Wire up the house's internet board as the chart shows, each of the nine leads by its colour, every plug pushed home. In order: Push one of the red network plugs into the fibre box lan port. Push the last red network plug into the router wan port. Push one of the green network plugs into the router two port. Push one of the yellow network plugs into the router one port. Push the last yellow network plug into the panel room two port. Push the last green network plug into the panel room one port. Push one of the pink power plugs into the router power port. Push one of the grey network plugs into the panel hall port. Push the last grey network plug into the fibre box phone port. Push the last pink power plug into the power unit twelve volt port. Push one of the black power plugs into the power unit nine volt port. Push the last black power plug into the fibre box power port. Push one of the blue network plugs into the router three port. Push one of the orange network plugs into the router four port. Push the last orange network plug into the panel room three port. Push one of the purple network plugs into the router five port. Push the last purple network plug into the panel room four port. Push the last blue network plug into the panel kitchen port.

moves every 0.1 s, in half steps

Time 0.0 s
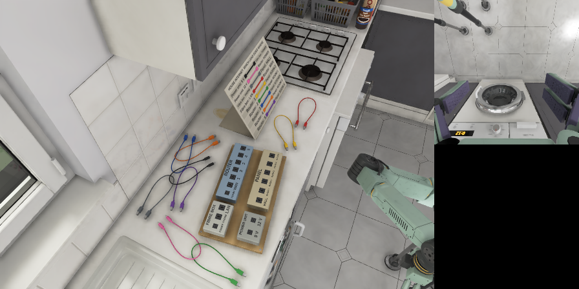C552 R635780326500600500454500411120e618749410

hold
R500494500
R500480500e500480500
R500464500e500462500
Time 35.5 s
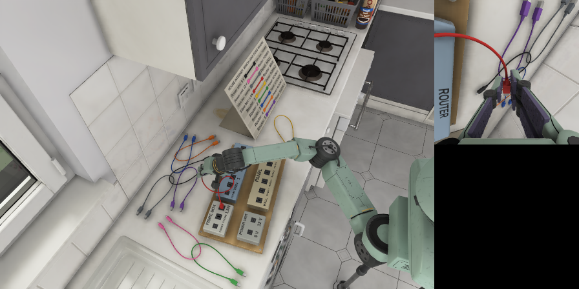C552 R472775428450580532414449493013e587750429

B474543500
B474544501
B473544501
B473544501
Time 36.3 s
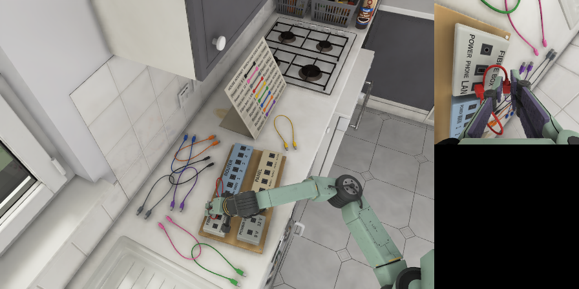C552 R480775386450580532414449493013e595750388

B480533500
B482529501
B485524501
B488520500
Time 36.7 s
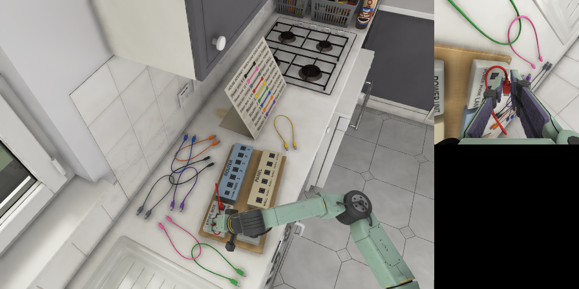C552 R483775371450580532414449493013e598750373

B491515500
B494510500
hold
hold
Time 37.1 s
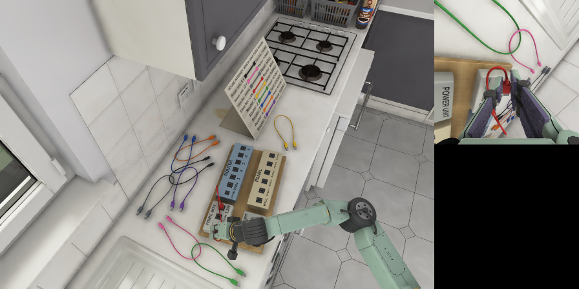C552 R485775366450580532414449493013e600750368

hold
hold
hold
hold
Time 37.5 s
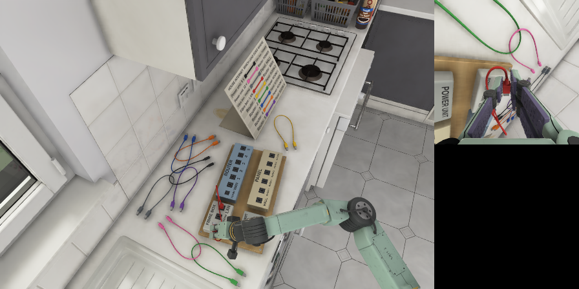C552 R485775366450580532414449493013e600750369

hold
R502496511498516510500
R506490525497534520500
R508486541496552533500
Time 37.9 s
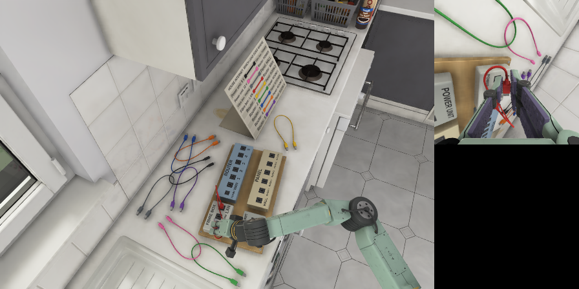C552 R485774370448576539420441507013e601751369

R509482552495566543500
R508480558493574553500e502518505
R510480561494578557500
R511482562496576558500
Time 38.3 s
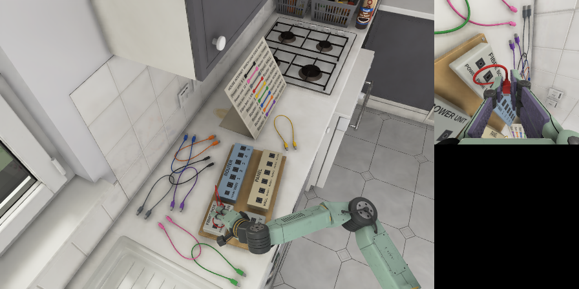C552 R487770382450558564461419544013e602753370

R511482562495576560500
R513488562496576563500e470508489
R511492562497574565500e469468480
R513496562499572566500e463452474
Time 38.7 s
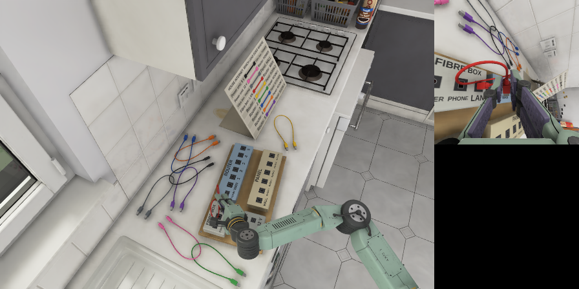C552 R490767396469541586527417549013e597753368

R515500563499570566500e458458470
R517508564499570568500e450472467
R515510563500570570500e442482462
R515512559502568571500e439492458
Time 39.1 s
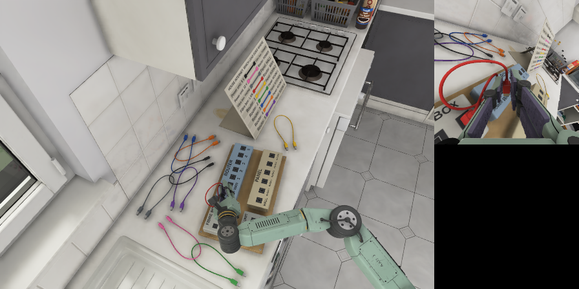C552 R493769409498533595581445521013e586747361

R514514554505564568500e435504457
R514520548507564569500e431512451
R511524538507560562500e430526447
R506520524505546549500
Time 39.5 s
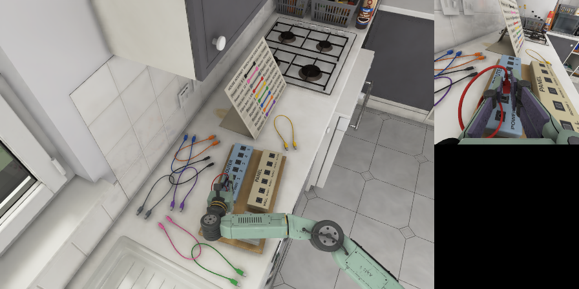C552 R496773419525533591597489477013e572750351

R503516510502530530500
R501510503501514515500
R500504500
hold
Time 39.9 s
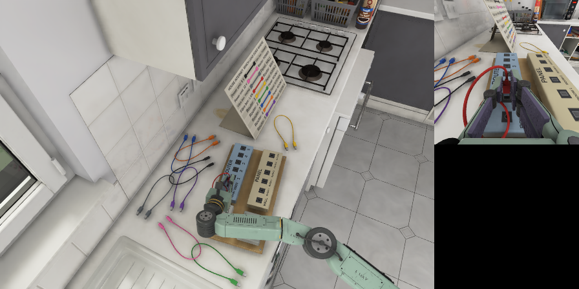C552 R497775420530535589595499468013e567753347

hold
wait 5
R500504500498502499500
R500508500
R500512500
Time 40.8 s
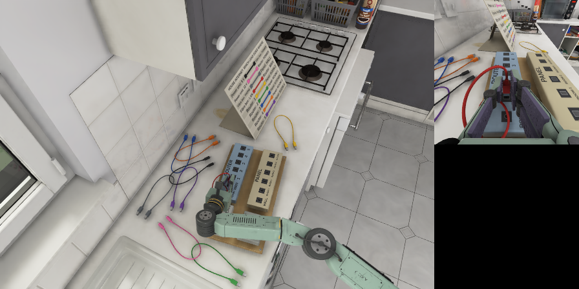C552 R497775420531536588595498468013e566754346

R500512500
R500514500
R498516499500500500500
hold
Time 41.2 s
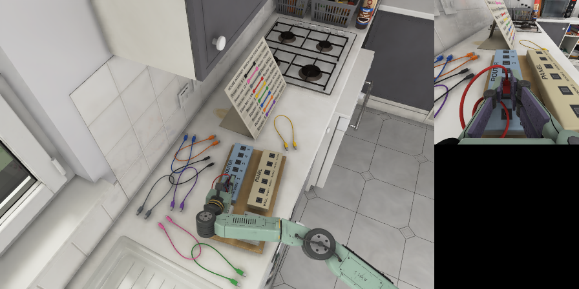C552 R497777419531536588594498467013e566755346

hold
hold
R499516502500498500500
R499522502497498501500
R499528502495500502500
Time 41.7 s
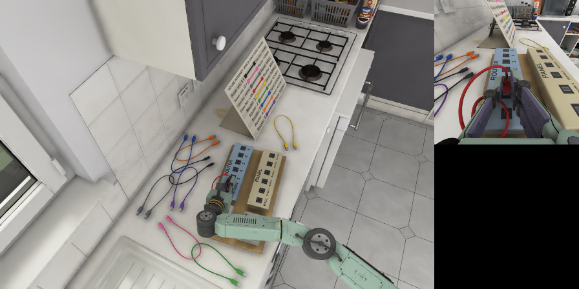C552 R497778420531538587595499467013e566755347

R497530501496500500500
hold
R497528501
hold
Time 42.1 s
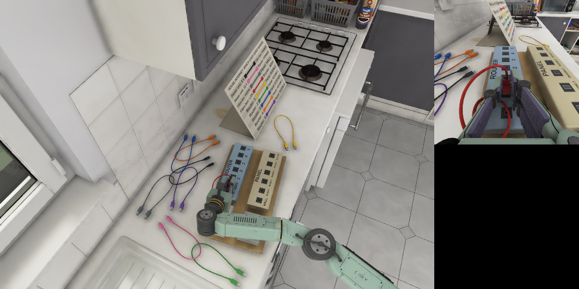C552 R497779420531540586594500467013e566755346

hold
hold
hold
hold
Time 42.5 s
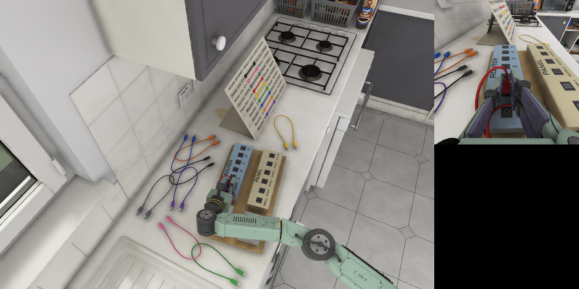C552 R497780420531540586594499466013e566756346

hold
hold
hold
hold
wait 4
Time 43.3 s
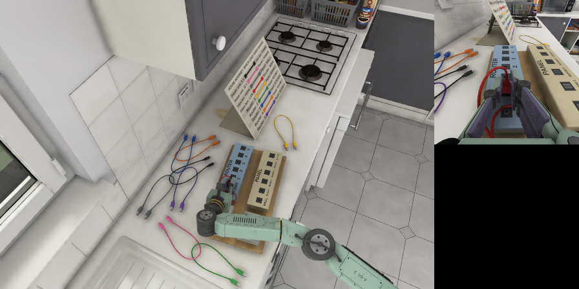C552 R497780420531540586594499466013e566756346

R497510501498498499500
R499504502497500501513
hold
R500502500
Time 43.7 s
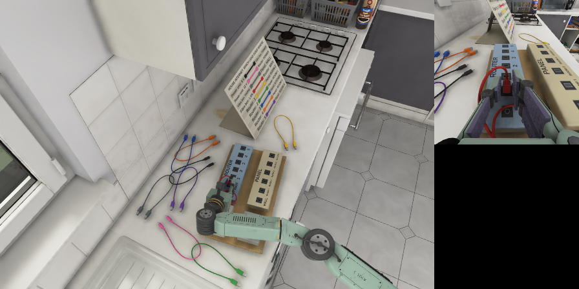C552 R497780420531541585594499466024e566756346

hold
R499500497
R494494483
R487484465
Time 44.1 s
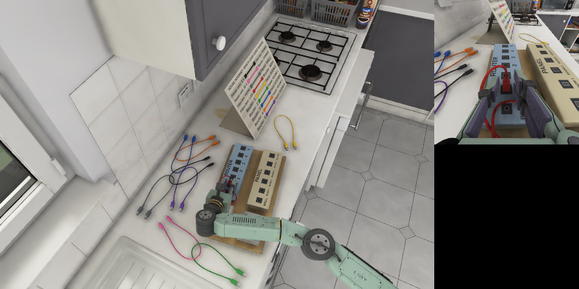C552 R496779417531541586594499466026e566755346

R480474446
R477468434
R475466429
R474468431
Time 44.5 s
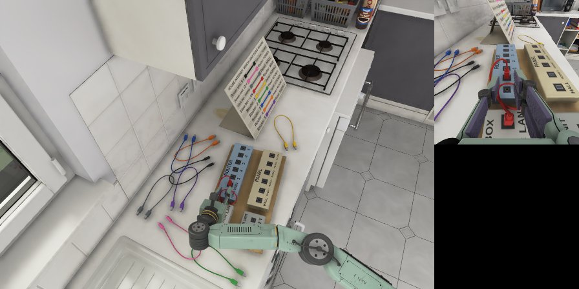C552 R491772404531541586594499467026e563752341

R480474444500502500500
R485480458
R493490478
hold
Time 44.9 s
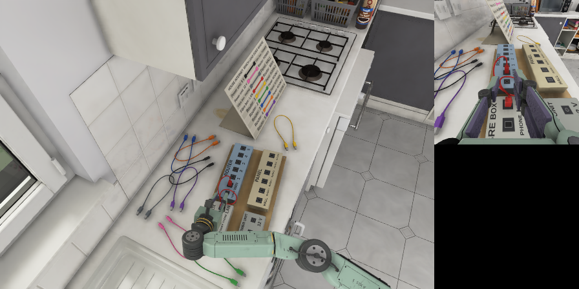C552 R488769396531541586594500466026e559750336

R500502500
hold
R499500497498498499500
R497500490487490500500
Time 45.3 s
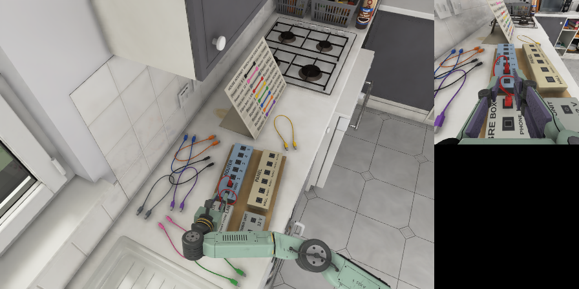C552 R488769396530542586594499467026e559750336

R494500481471480498500
R492508463453466494500
R493516444441456491500
R499522427432450488500
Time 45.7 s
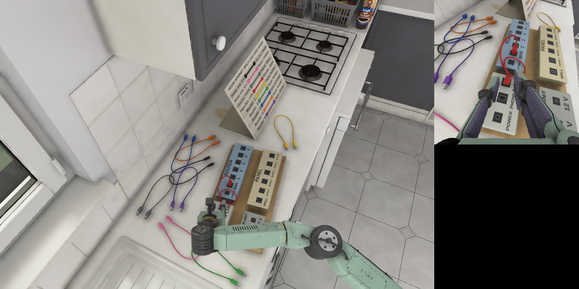C552 R487771387512569571599487495026e567745344

R508524414427446484500
R518526404426446481500
R523526398426444481500e533494527
R526526394425444483500e528490521
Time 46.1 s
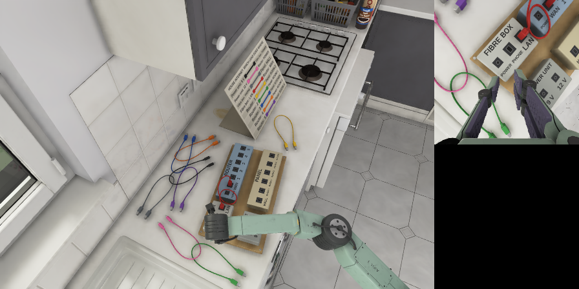C552 R490776366501595530589485542026e575744351

R530524396427444484500e520496516
R529524404434446478500e498504499
R528524412439448473500e480504484
R518520439458464474500e465506472
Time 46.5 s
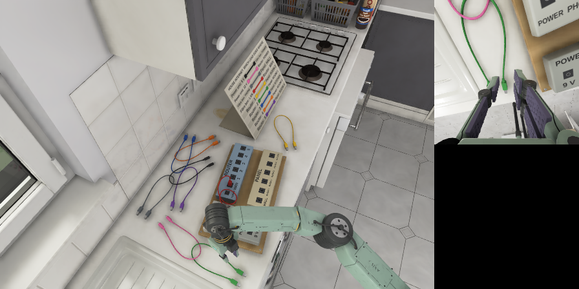C552 R496781347513598488566500575026e576743352

R510516472478480479500e466502470
R506510489490490486500
R503504497
hold
hold
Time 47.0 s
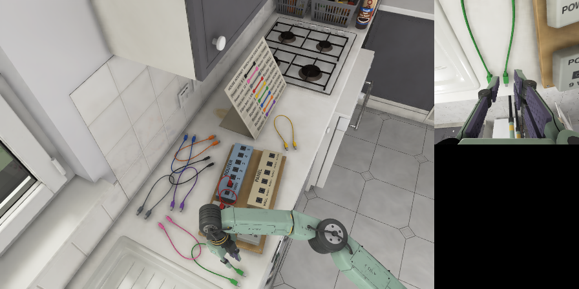C552 R497783345522596483561500579026e571744348

R505514493500496500500
R510528489500492500500e516500514
R514540486500490500500e522496516
R516544485500490500500
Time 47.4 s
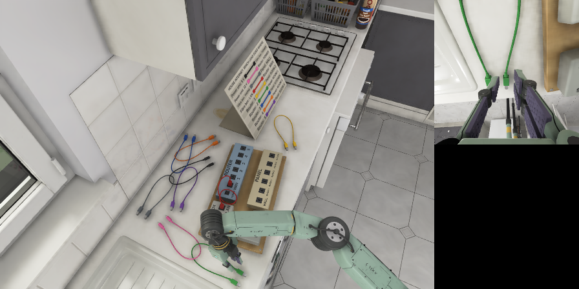C552 R499788343523596484557500582026e574744350

R513540488
R510532495500498500500
R505516498
R503506499
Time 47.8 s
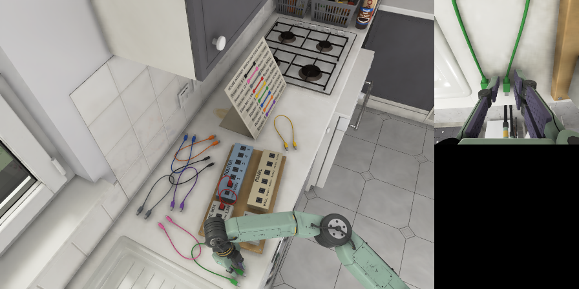C552 R501794341523596485555500584026e576745353

hold
R500502500500500500474
hold
hold
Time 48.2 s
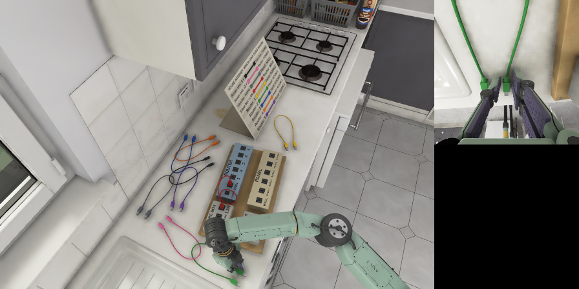C552 R501794341523596485555500584017e577745353

hold
hold
hold
hold
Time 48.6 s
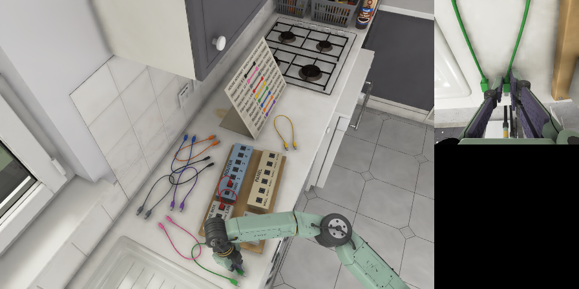C552 R501794341523596485555500584012e577746353

hold
hold
hold
R497482503502500507500
R490462505503498514500
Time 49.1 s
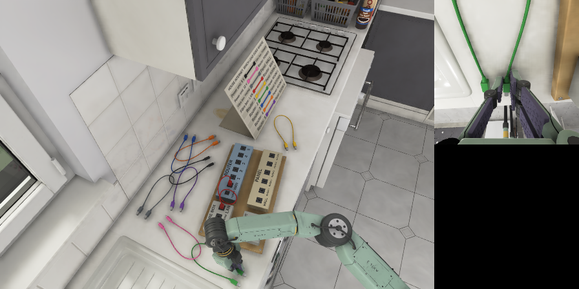C552 R501793341522597486555500584012e577745354

R477440511508498524500
R460430515510498529500
R444424524515496535500
R432422528517496540500
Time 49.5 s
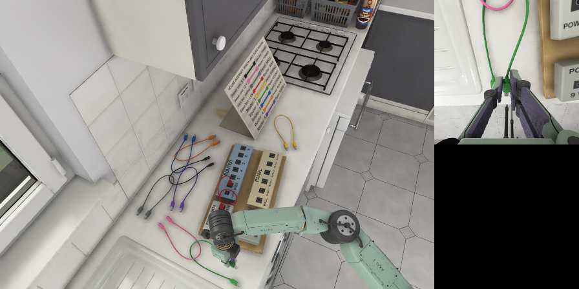C552 R493780344502600493552505585012e580737353

R429420531518496543500
R428418533518494543500e505478493
R433416533518494543500e503490499
R437414532518496543500e503502503
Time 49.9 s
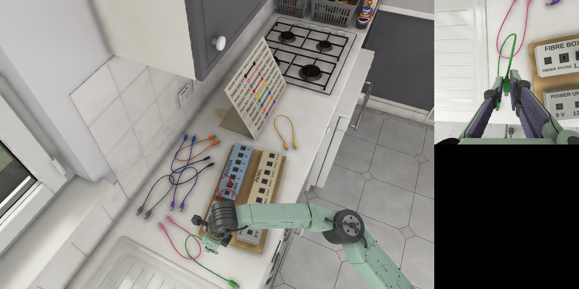C552 R478762351473596506547508588012e581733351

R444408531520496544500e504506508
R449406528521494542500e505504508
R454402526521494542500e512494507
R461398526520494544500e513500511
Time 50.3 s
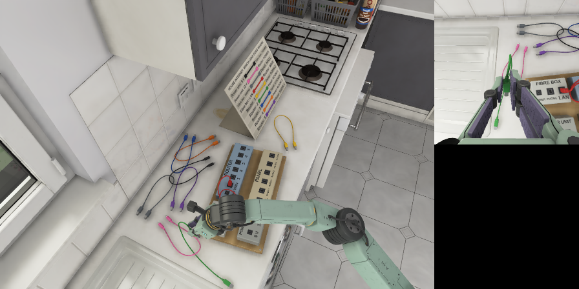C552 R468742357446582517541508591012e581733351

R471394521521496542500e517500513
R480392518520496539500e519494511
R489388513518496537500e514496507
R496388511518496537500e514500509
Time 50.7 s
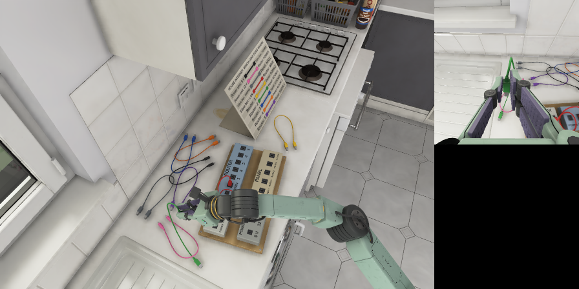C552 R463719361425561525536506593012e584732353

R497390509518496537500
R498390510519496535500
R500400506517496530500e502498501
R500414506514498526500e494506500
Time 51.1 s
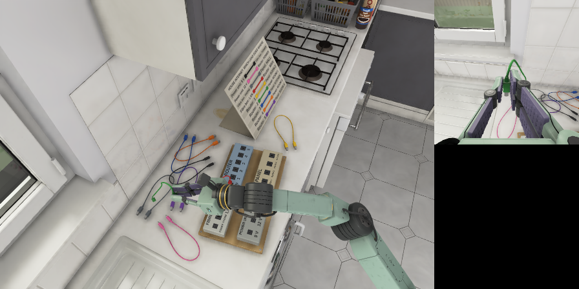C552 R463696363412538529532502595012e586730353

R498440506510500519500
R499456504508500514500
R500476500504500508500
hold
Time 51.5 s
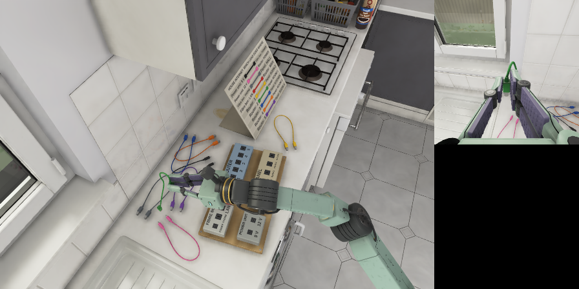C552 R463687364409527531532500595012e586729353

hold
hold
hold
hold
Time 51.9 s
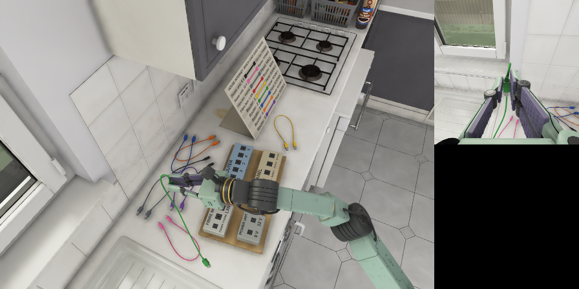C552 R463687364409527531532500595012e586730353

hold
hold
hold
hold
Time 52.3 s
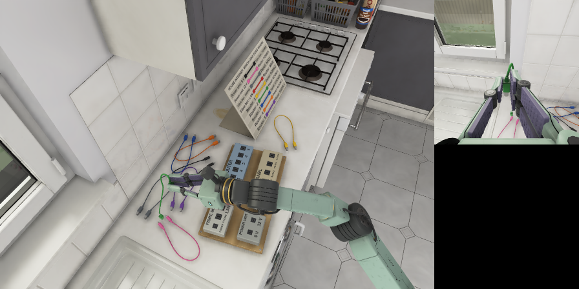C552 R463687364409527531532500595012e586730353

hold
hold
hold
hold
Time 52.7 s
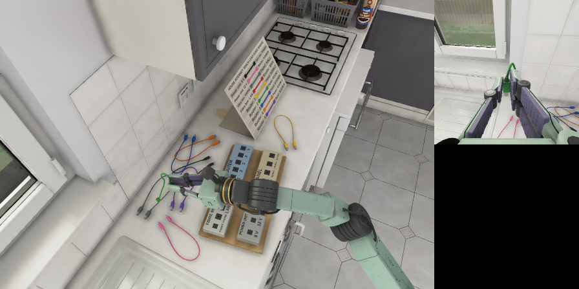C552 R463687364409527531532500595012e586730353

hold
hold
hold
hold
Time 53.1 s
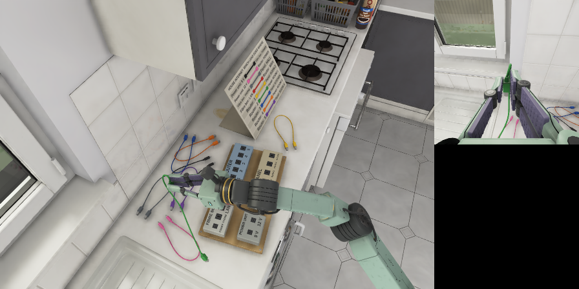C552 R463687364409527531532500595012e586730353

hold
hold
hold
hold
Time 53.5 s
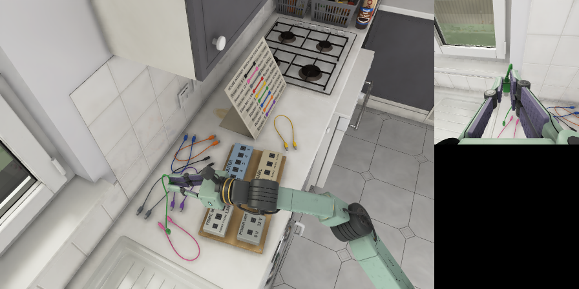C552 R463687364409527531532500595012e586730353

hold
hold
hold
hold
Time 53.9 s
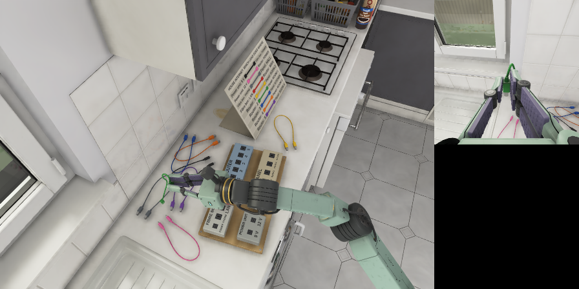C552 R463687364409527531532500595012e586730353

hold
hold
hold
hold
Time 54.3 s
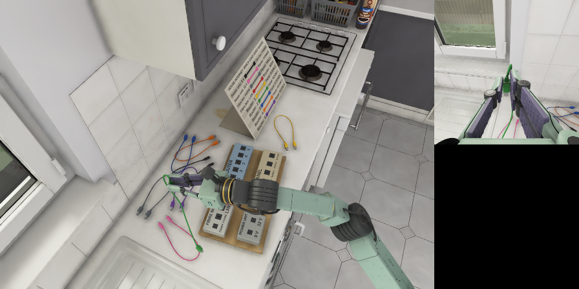C552 R463687364409527531532500595012e586730353

hold
hold
hold
hold
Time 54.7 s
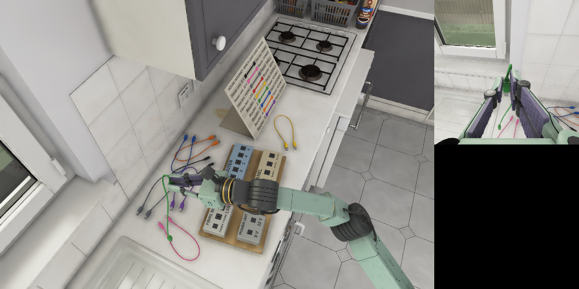C552 R463687364409527531532500595012e586730353

hold
hold
hold
hold
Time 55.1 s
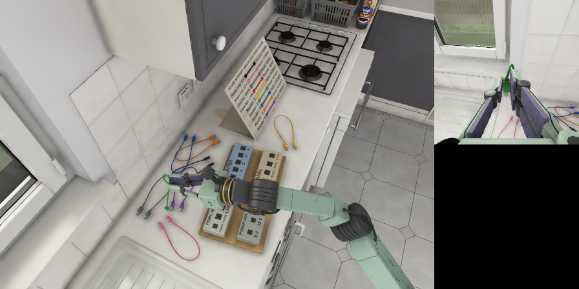C552 R463687364409527531532500595012e586730353

hold
hold
hold
hold
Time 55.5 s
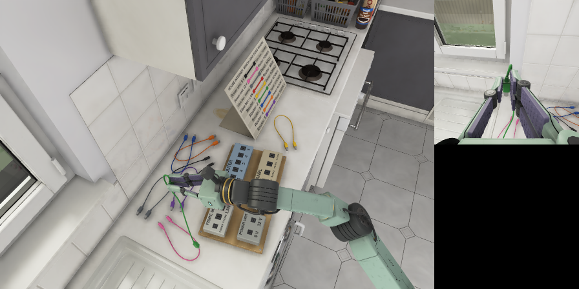C552 R463687364409527531532500595012e586730353

hold
hold
hold
hold
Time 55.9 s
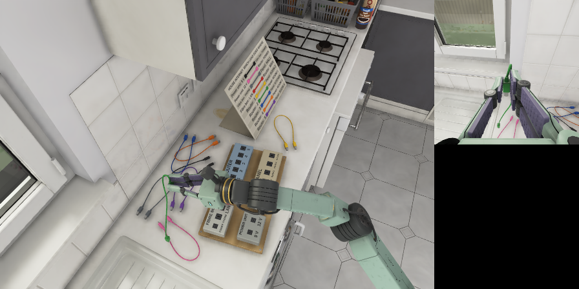C552 R463687364409527531532500595012e586730353

hold
hold
hold
hold
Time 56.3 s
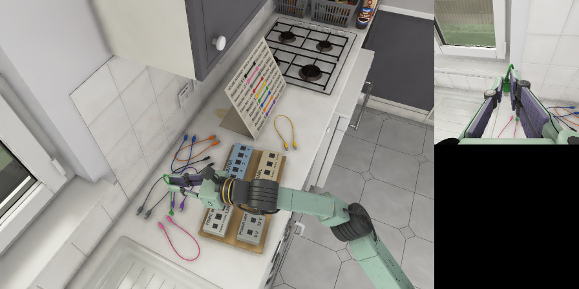C552 R463687364409527531532500595012e586730353

hold
hold
hold
hold
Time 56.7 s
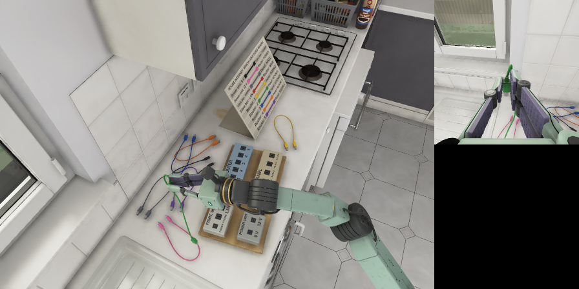C552 R463687364409527531532500595012e586730353

hold
hold
hold
hold
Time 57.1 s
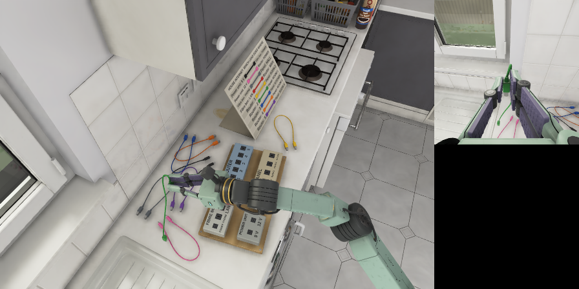C552 R463687364409527531532500595012e586730353

hold
hold
hold
hold
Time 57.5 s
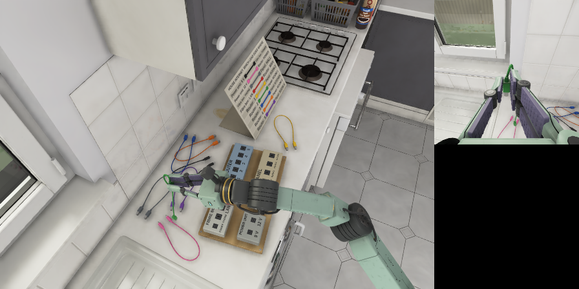C552 R463687364409527531532500595012e586730353

R499504519502504505500
R498508540503510510500
R496516563505516515500
R496520575508520518500
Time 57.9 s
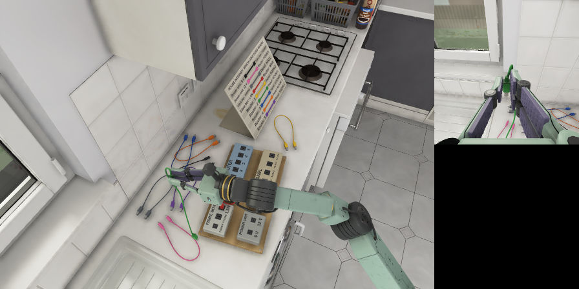C552 R462688371410521538538500592012e588732356

R497532590511522521500
R498542597513522522500
R503558597515518518500
R507570586516510514500
